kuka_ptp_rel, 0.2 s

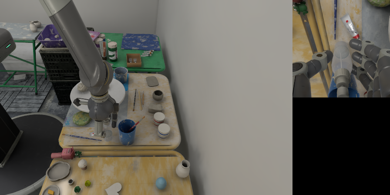R joints 6 49 -12 105 11 32 -119, 567 -142 650, 0 0 -100, 18 98 0, 39, tips 0 -29 176, 30 24 177, 0 33 179, -30 25 177. Torso joints 644. Camera 685 -603 1254, 7 73 -68, 100 -4 6

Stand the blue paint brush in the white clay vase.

GRIP(66.1)
SET_thumb({thumb_x 0.0, thumb_y -12.1, thumb_z 0.1})
SET_index({index_x 0.0, index_y 13.7, index_z 0.6})
SET_middle({middle_x 0.0, middle_y 9.1, middle_z -1.0})
SET_ring({ring_x 0.0, ring_y 12.7, ring_z -0.4})
